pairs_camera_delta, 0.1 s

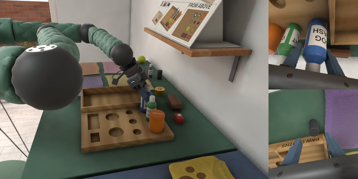R -314 -37 852, 16 87 48, -25 -43 87, 54. L 63 32 775, 53 80 28, 19 -43 88, 52. Base. Camera 460, 4 -90 -44

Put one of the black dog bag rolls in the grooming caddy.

R: position x=+0 y=+0 z=+0 | L: position x=-2 y=-2 z=-1 rotation rx=-0.1 ry=+0.0 rz=-0.1 grip=+6 | base forward=+0 left=+0 turn_left=+0.0
